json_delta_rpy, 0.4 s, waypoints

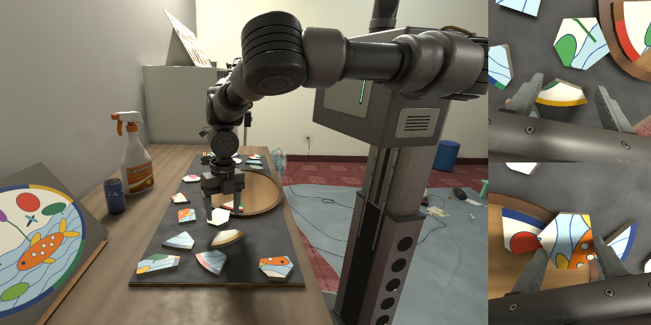R 439 -345 72, 0 0 -100, 1 -100 0, 62. L 502 54 73, 0 0 -100, -98 -21 0, 70. Camera 596 669 449, -23 -91 -34, -97 23 2

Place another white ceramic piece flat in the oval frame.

{"right": {"position": {"x": -41.7, "y": 62.8, "z": 0.8}, "rotation": {"roll": 0.0, "pitch": 0.4, "yaw": -42.4}, "grip": 0.49}, "left": {"position": {"x": 31.3, "y": 79.3, "z": -1.4}, "rotation": {"roll": 0.0, "pitch": 0.0, "yaw": 16.1}}}
